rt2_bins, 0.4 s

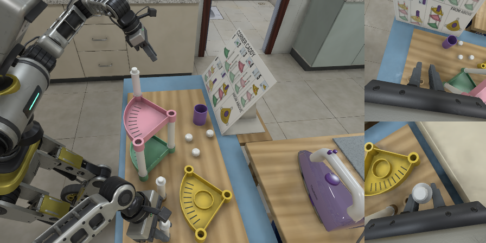R 492 -324 67, 49 -12 -86, -23 -97 0, 27. L 459 252 257, 50 4 -87, 8 -100 0, 18. Camera 495 -547 726, 8 69 -72, 100 -7 4

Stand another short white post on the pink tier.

0 128 128 140 128 128 128 223 128 128 128 128 128 128 213
